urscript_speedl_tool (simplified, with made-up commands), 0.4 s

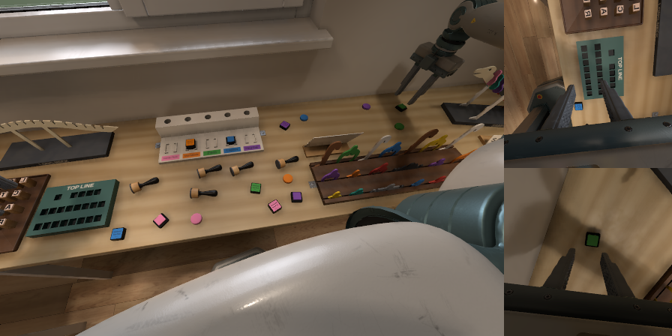R 593 484 624, -1 100 0, 44 0 -90, 50. L -512 361 153, 0 100 0, -19 0 98, 50. Base. Camera 548, 0 85 53, 100 0 0

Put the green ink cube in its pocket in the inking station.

right: speedl(in_tool([0.031, 0.006, 0.025, -0.01, 0.01, -0.02]), a=5)
right: rq_move(155)
left: speedl(in_tool([0.000, 0.000, 0.000, 0.00, 0.00, 0.00]), a=5)
left: rq_move(155)
set_base([0.000, 0.000, 0.000])
